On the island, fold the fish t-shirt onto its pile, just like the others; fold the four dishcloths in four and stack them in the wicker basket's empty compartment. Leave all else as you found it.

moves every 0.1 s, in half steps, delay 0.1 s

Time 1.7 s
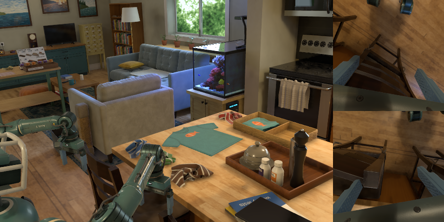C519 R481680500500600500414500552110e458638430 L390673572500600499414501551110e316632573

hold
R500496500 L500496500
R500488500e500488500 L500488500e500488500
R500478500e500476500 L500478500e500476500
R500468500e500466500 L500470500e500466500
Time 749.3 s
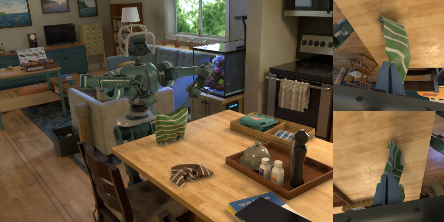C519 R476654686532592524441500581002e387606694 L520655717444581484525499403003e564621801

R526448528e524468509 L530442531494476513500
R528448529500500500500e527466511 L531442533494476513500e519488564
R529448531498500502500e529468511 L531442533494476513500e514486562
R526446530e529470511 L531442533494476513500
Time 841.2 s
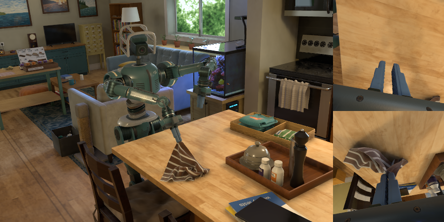C519 R506676636534581452580501560002e419616690 L543666733484598489562502421015e568616811

R500452529507480503500 L510502518498500498500
R501456535507478503500 L509502517
R504456540505476505500 L509502515
R505456544504476507500 L509502515500502500500
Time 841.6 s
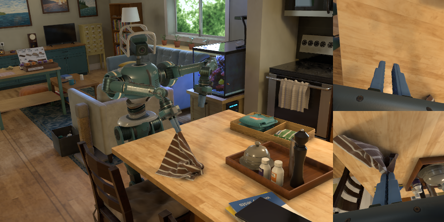C519 R507666643539584462569500572002e415613690 L545666736485598488562500421015e570617815

R505456546503476506500 L509504515
R505456546503474506500 L507504515e503498518
R505456544504474507500 L507502515e503498518
R505458546504474507500 L507502515498502500500e503502518
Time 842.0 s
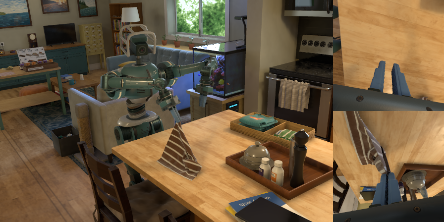C519 R508656653541587472554502584002e413609691 L546667740484598488561500421015e570617819

R505458546503474506500 L507502515e503504518
R505456546503474506500 L509502515e503504516
R503456544504476507500 L509502515e501498516
R503456544504476507500 L507502517e501500516
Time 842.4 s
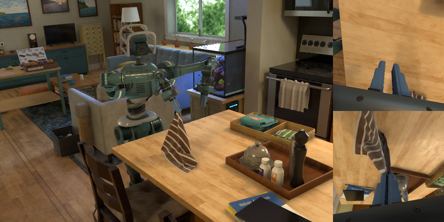C519 R509646663541589482537502593002e414605692 L548668743484598488560500420015e571618823

R505456546503474506500 L507500515500502500500
R505456546503474506500e510478510 L507502515
R503456544503474506500e513476512 L509504515
R503456546504474507500 L509504515
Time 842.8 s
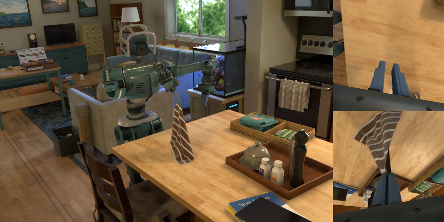C519 R510636673540591492517501598002e416601694 L550668747484598488560500420015e571618827

R503458546504476507500 L507502515500502502500
R506462550501474506500
R506464554499470506500 L500500502500500500500
R509466557498470509500 L500500500
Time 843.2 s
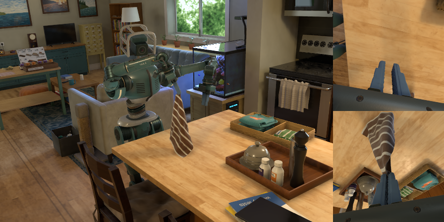C519 R511627685536593501496500600002e421597697 L551668748483598488559500419015e572619829

R509466555498470509500
R509466555497470507500
R509466555497470507500
R507466558498470509500e530476527
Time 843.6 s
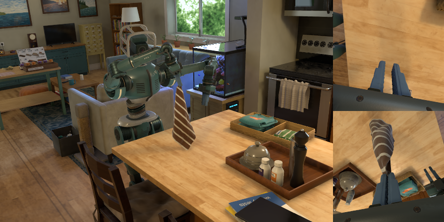C519 R513619697529595506474502596002e427594702 L551668748483598488559500419015e572619829

R507466558500470508500e530476529
R509466557499470506500
R509466555497470507500
R507466556498470509500
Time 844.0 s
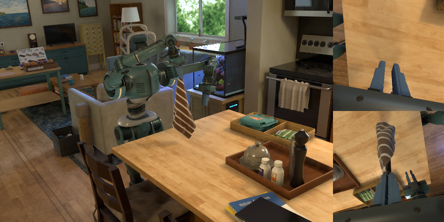C519 R515612710522597511452501588002e435589708 L551668748483598488559500419015e572619829

R506468552497472507500
R504482532499484504500
hold
R500500498
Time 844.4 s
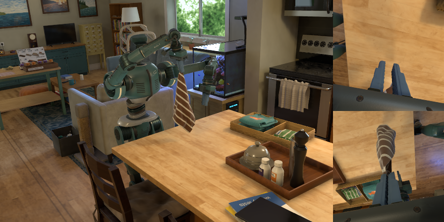C519 R516607717517598512441500581002e440587713 L551668749483598488559500419015e572619829

hold
hold
hold
hold
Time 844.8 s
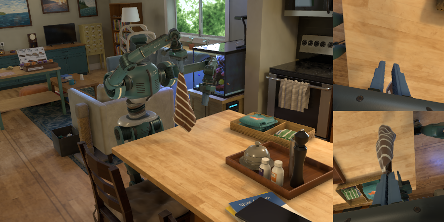C519 R516607717517598512441500581002e440587713 L551668749483598488559500419015e572619829

hold
hold
hold
R500500500500498500500
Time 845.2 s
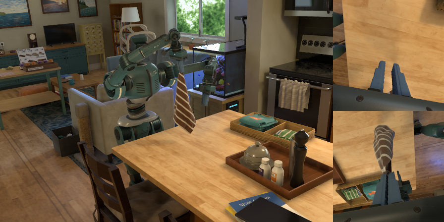C519 R516607717517598512441500581002e440587713 L551668748483598488559500419015e572619829

hold
hold
hold
hold
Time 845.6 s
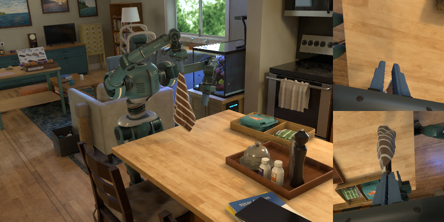C519 R516607717517598513441500580002e440587713 L551668748483598488559500419015e572619829

hold
hold
hold
hold
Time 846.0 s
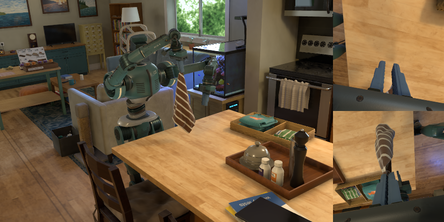C519 R516607717517598513441500580002e440587713 L551668748483598488559500419015e572619829

hold
hold
hold
hold
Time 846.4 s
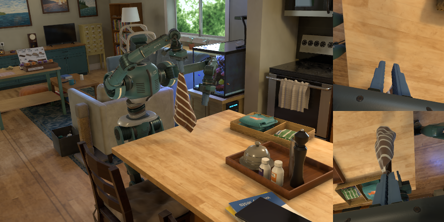C519 R516607717517598513441500580002e440587713 L551668748483598488559500419015e572619829

hold
hold
hold
hold
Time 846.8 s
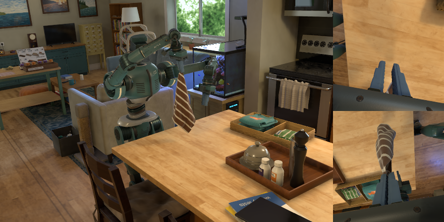C519 R516607717517598513441500580002e440587713 L551668748483598488559500419015e572619829

hold
hold
hold
hold
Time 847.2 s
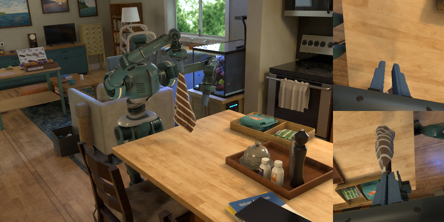C519 R516607717517598513441500580002e440587713 L551668748483598488559500419015e572619829

hold
hold
hold
hold
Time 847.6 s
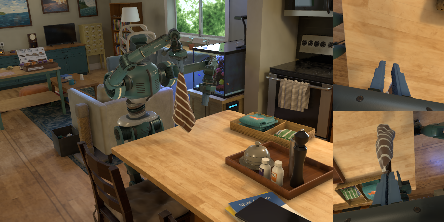C519 R516607717517598513441500580002e440587713 L551668748483598488559500419015e572619829

hold
hold
hold
hold
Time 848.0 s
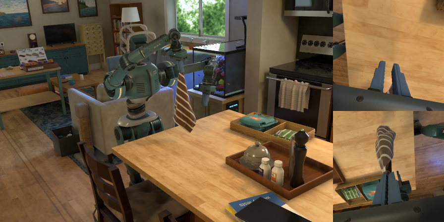C519 R516607717517598513441500580002e440587713 L551668748483598488559500419015e572619829

hold
R498504523500512500500
R496508544500524500500
R494508552500526500500e480484504
R494508552500526500500
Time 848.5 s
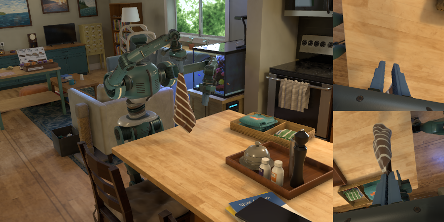C519 R516608723518598511450500587002e437585713 L551668748483598488559500419015e572619829

R496508552500526500500
R496508552500526500500
R496508552500526500500
R496508552500526500500
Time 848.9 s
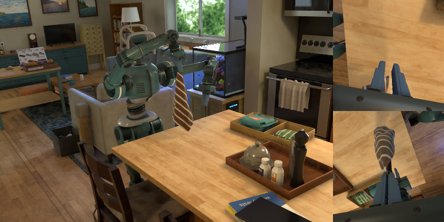C519 R515610734520598506469500595002e435582715 L551668748483598488559500419015e572619829

R496510552500526500500
R496510550500526500500e494478522
R494508550500526500500
R495510548500524500500
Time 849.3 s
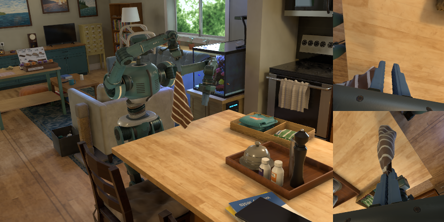C519 R514612746521598502488500599002e434577720 L551668748483598488559500419015e572619829

R499518525500516500500
R500524498
R499528484
R500530482
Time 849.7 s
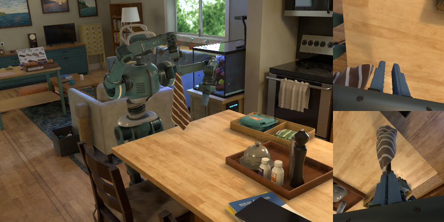C519 R513616750521598500498500600002e434578719 L551668749483598488559500419015e572619829

R502530477
R500530471502500498500e488510480
R502530467
R500530467500500498500
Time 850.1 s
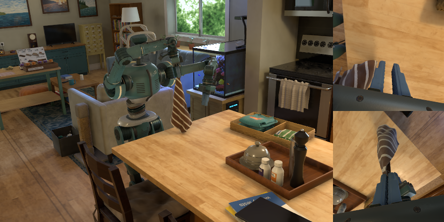C519 R513623744522598501498500600002e432580715 L551668749483598488559500419015e572619829

R502532467
R502532467500500498500
R502530467
R499532465500500498500
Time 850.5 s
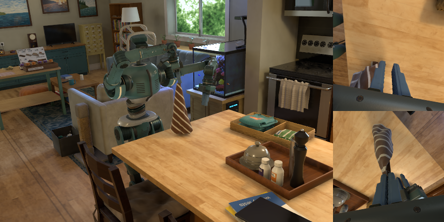C519 R513630737523597501498500600002e431585710 L551668749483598488559500419015e572619829

R502532467
R502532467500500498500
R501532465e489514484
R501534463500500498500e489514484
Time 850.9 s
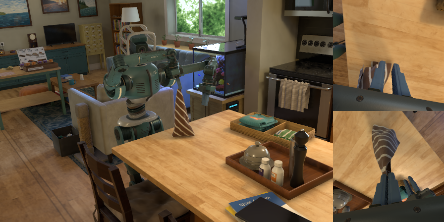C519 R514638729524597501498500600002e429589706 L551668749483598488559500419015e572619829

R501534463500500498500
R501536463500500498500
R501536463500500498500
R501536463500500498500
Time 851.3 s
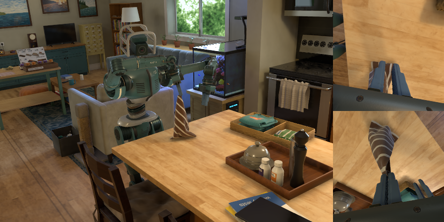C519 R514646721526597501497500600002e427593701 L551668748483598488559500419015e572619829

R501536463500500498500
R503536463500500498500
R502534461e491518487
R501536463500500498500e492516489
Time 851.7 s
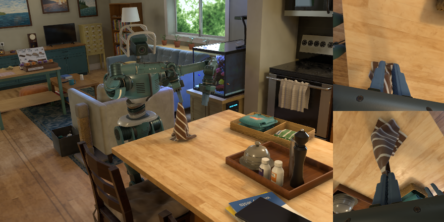C519 R514654713527596501497500600002e425598698 L551668748483598488559500419015e572619829

R501536463
R501536463502500498500
R501534463
R501536463500502498500
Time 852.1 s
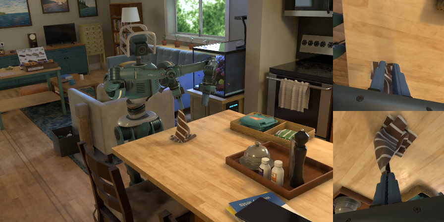C519 R514662705528596501497500600002e424604695 L551668748483598488559500419015e572619829

R501536463499502496500
R501534461
R501534461500500498500
R503534463500500498500
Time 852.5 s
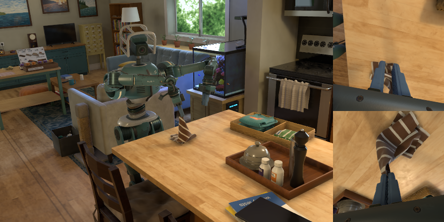C519 R514670696530595501498500600002e423609693 L551668748483598488559500419015e572619829

R503534465e499518494
R501536463500500498500e499518494
R501536463500500498500e499522494
R501534463500500498500e499524494
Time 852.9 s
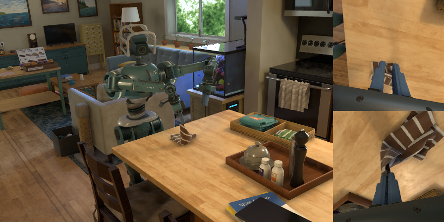C519 R514678688531595501498500600002e423614691 L551668749483598488559500419015e572619829

R501534463500500498500e499524494
R501534463500500498500e501528494
R501534463500500498500e503526495
R501536463502500498500e504522497
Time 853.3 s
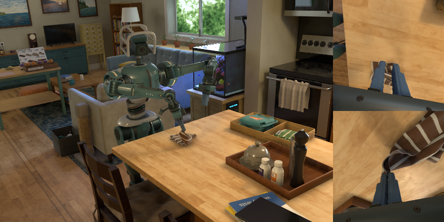C519 R514685680533595501498500600002e423620690 L551668748483598488559500419015e572619829

R503536465502500498500e504528497
R502532467500500498500e504528497
R500520480e502514500
hold
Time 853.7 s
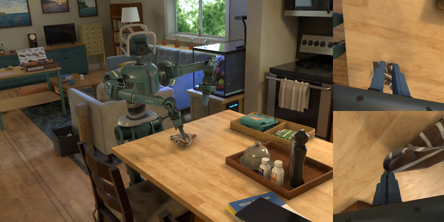C519 R514693673534594501498500600002e425625689 L551668748483598488559500419015e572619829

hold
R500498500
hold
L498502498500496500515
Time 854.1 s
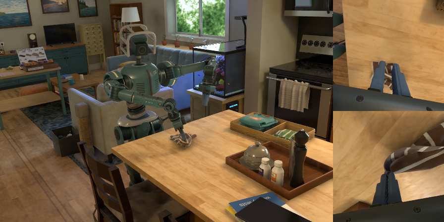C519 R515693672534594501498500600002e425625689 L551668749483598488559500419015e572619829

L489506494500482500500
L480510492502470502500
L478510492502468502500
L478510492502468502500
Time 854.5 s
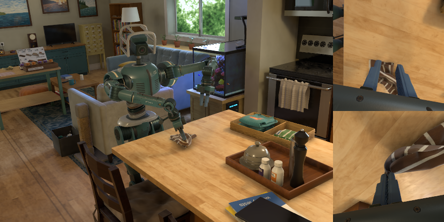C519 R515693672534594501498500600002e425625689 L548670747485598486571501430030e572619827

L480510492502466502500
L480510492502466502500
L480510490502468500500
L478510490502468502500e495486483
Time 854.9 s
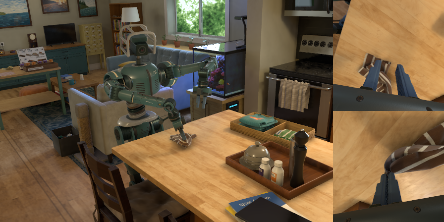C519 R515693672534594501498500600002e425625689 L544672745488598485587503450030e571618824

L478508492502466502500e495486485
L478508492502466502500
L480510492502468502500
L480512492502468502500
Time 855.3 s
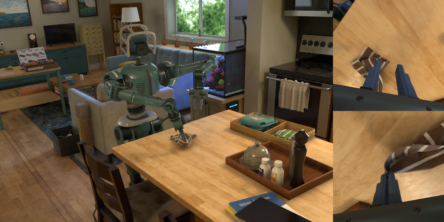C519 R515693672534594501498500600002e425625689 L539674743492598484596504474030e570616821

L480510492502466502500
L478510492502466502500
L478510492502468502500
L480510492502468500500
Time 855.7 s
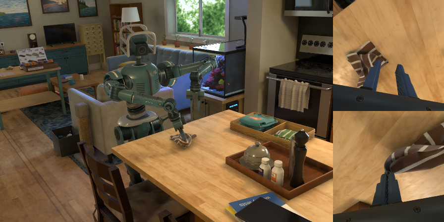C519 R515693672534594501498500600002e425625689 L534677742495599485600505499030e569615816

L480510492502466500500e491488477
L478510492502466502500e491488477
L478510492502468502500e491492475
L478510494502468502500e491494475
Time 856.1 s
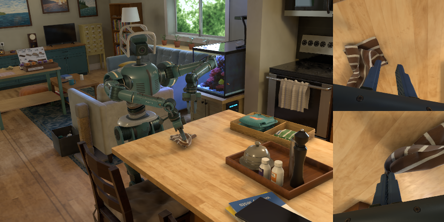C519 R515693672534594501498500600002e425625689 L530679740499599486597504525030e567613810

L480510494502466502500e491494477
L478512492502468502500
L475514489502470502500
L475516487502470502500
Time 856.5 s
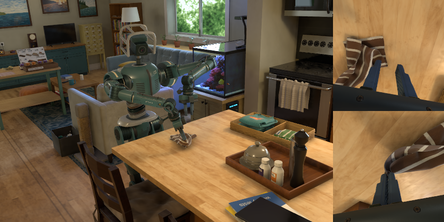C519 R515693672534594501498500600002e425625689 L525681738502599488588504548030e565612804

L477516486502470502500
L477516486500470502500
L475516489502470502500
L475516489502470502500
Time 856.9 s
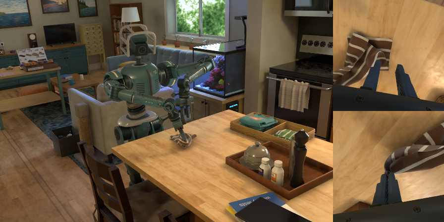C519 R515693672534594501498500600002e425625689 L520685735504599490574504567030e561613797

L475516487502470502500e479496467
L475516487502470502500
L475516487502470500500
L475516489502470502500
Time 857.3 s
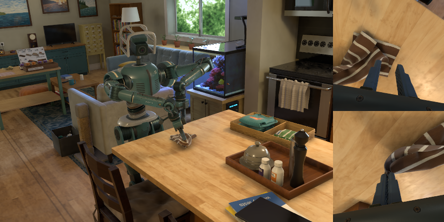C519 R515693672534594501498500600002e425625689 L514688732506600493556503583030e557613789

L475516487502470502500
L475516487502468502500
L475516489502468502500
L475516489502470502500
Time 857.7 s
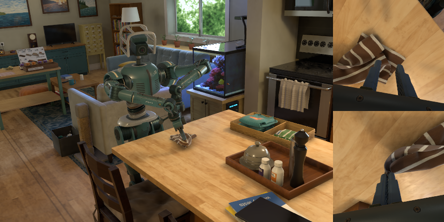C519 R515693672534594501498500600002e425625689 L509692729507600496535501594030e552615783

L475516487502472500500
L478514490502476500500
L489508494500486502500
hold
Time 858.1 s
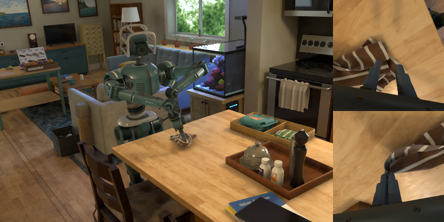C519 R514693672534594501498500600002e425625689 L504695727507600499516500599030e549617778

hold
hold
L498504500488496500494e506488509
L498510502476490501500
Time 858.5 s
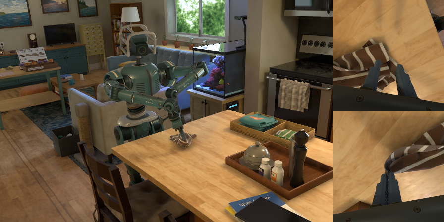C519 R515693672534594501498500600002e425625689 L504695726506600498515501599029e549616779

L498512502470488502500
L498512502470490502500
L498510502470490504500
L498510502470488504500
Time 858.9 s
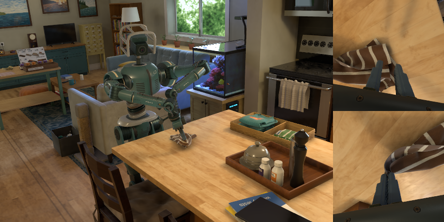C519 R515693672534594501498500600002e425625689 L504698727507597476506524597024e553615784

L498510502472488503500
L498510502472488503500e517528513
L498510500470490502500e526560517
L498506500470490502500e537610531
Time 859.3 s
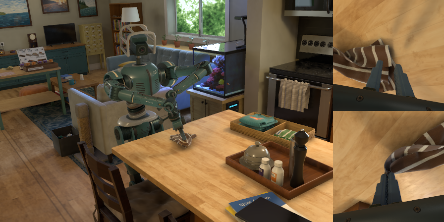C519 R514693672534594501498500600002e425625689 L504701727508589456498544590024e558623787

L502506502470488504500e534642546
L504506501470486502500e520640549
L504506501470486502500e503624548
L504506501472488501500
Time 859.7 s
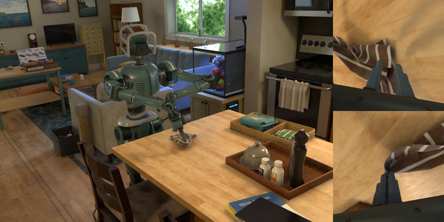C519 R515693672534594501498500600002e425625689 L503702728511578438490563577024e563652798

L504504501482492500500
hold
hold
hold
